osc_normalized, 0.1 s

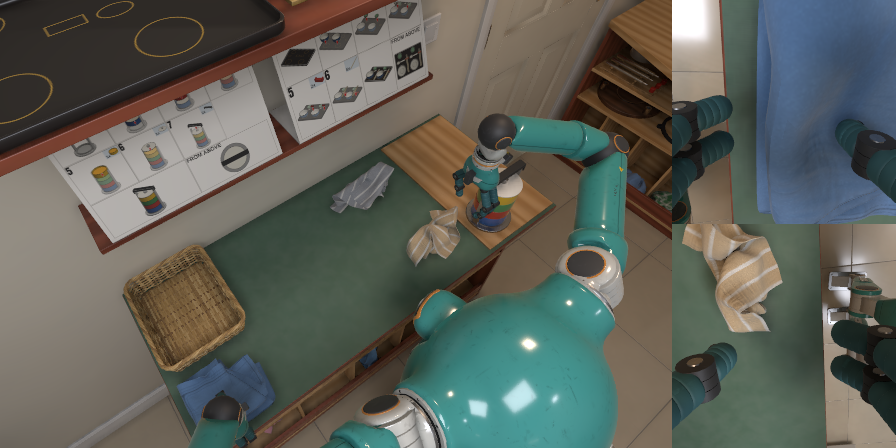R 339 -252 285, 0 -1 -100, -100 0 0, 55, tips 0 -37 145, 12 35 146, -12 36 146. L 272 472 54, 19 2 -98, 98 5 19, 60, tips 0 39 145, 12 -38 147, -12 -38 146. Base. Camera -31 357 1148, 48 -29 -83, -55 -84 -3

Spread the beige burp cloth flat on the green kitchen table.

[0.000, 0.000, 0.000, 0.000, 0.000, 0.000, 0.12, 0.000, 0.000, 0.000, 0.000, 0.000, 0.000, 0.000, 0.000, 0.000, -0.010, 0.000, 0.056, 0.001, 0.020, 0.000, 0.06, 0.000, 0.000, 0.000, 0.000, 0.000, 0.000, 0.000, 0.000, 0.000, 0.000, 0.000, 0.000]
